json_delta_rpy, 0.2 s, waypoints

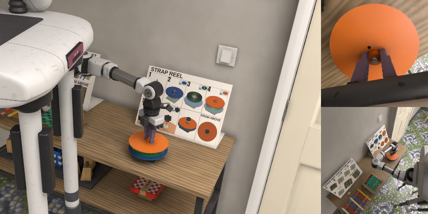R 447 -394 80, 0 -1 -100, -71 -70 1, 23. Base. Camera -842 -458 872, 90 2 -44, 7 -99 9

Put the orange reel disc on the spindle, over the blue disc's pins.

{"arm": {"position": {"x": 0.0, "y": 0.0, "z": -4.0}, "grip": 0.11}}
